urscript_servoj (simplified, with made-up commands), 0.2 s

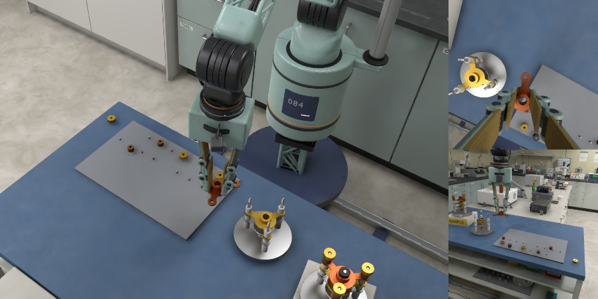R joints 5 32 90 -1 57 -9, 835 -69 1025, 1 -1 -100, 9 -100 1, 27. Torso joints 27. Base. Camera 1555 172 1939, -66 -21 -73, -34 94 4
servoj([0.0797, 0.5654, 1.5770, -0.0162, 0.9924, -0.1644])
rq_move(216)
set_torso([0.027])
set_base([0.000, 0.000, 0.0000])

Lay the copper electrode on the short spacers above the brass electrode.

servoj([0.0154, 0.5600, 1.5538, -0.0032, 1.0263, -0.2509])
rq_move(255)
set_base([0.000, 0.000, -0.0002])
